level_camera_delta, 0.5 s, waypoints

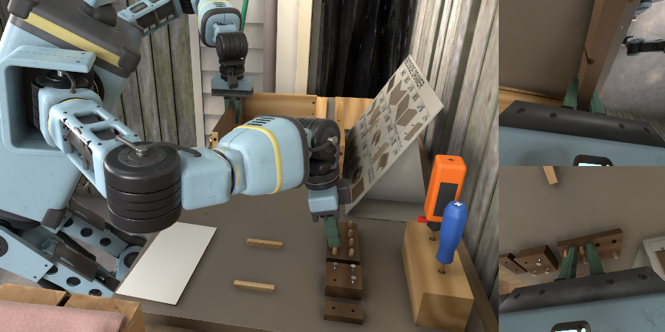R 160 493 654, 25 97 -4, 18 0 98, 20. L -48 443 1146, 0 100 1, -98 0 17, 15. Base. Camera 551, 0 46 89, 100 0 0

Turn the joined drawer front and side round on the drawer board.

R500500501499500500480 L500500500501499500525 B500500500
